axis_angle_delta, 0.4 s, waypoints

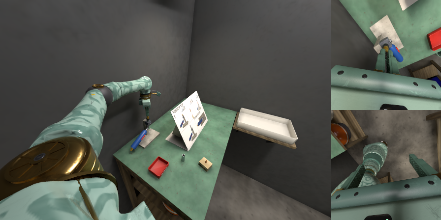R 314 -266 1237, 0 0 -100, 0 -100 0, 110. L 440 633 1076, 0 0 -100, -53 -85 0, 6. Base. Head 48 31. Camera 95 67 1504, 57 63 -52, 74 -67 0

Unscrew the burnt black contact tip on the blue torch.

right position: 0.0 0.0 0.0
left position: 0.0 0.1 -0.1; rotation: 0.00 0.00 1.00 31.2; gripper: 0.0
base: 0.0 0.0 0.0
